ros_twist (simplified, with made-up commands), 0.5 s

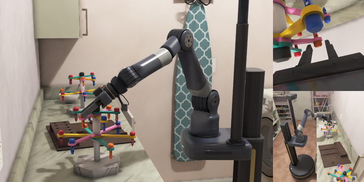R 606 383 263, 78 10 -62, -12 99 2, 38. Base. Camera 400 1821 633, 0 -98 -19, -100 0 0

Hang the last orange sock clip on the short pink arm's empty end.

twist: {linear: {x: -0.021, y: -0.014, z: 0.105}, angular: {x: 0.00, y: 0.00, z: 0.00}}
gripper: {position: 0.038}
cmd_vel: {linear: {x: 0.000, y: 0.000}, angular: {z: 0.000}}
